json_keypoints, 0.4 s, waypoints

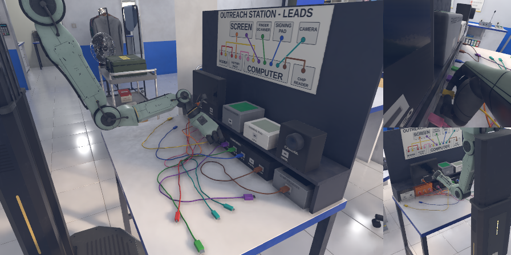R 675 -55 33, 45 6 -89, 9 -100 -2, 2, tips 21 41 127, 24 70 130, 8 55 76, -14 52 67. Camera 172 -937 566, 35 84 -42, 92 -39 -1
{"arm": {"points": [620.2, -62.6, 139.7, 673.6, -44.6, 33.2, 675.6, -66.3, 32.8], "thumb": [21.2, 41.4, 127.3], "index": [24.3, 69.9, 130.2], "middle": [7.8, 54.7, 75.6], "ring": [-13.6, 51.6, 67.0]}}

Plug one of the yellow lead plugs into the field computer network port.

{"arm": {"points": [632.0, -60.2, 138.5, 685.5, -42.1, 32.1, 687.5, -62.0, 31.6], "thumb": [26.0, 60.6, 117.1], "index": [29.3, 48.7, 117.2], "middle": [7.7, 54.6, 75.6], "ring": [-13.6, 51.6, 67.1]}}
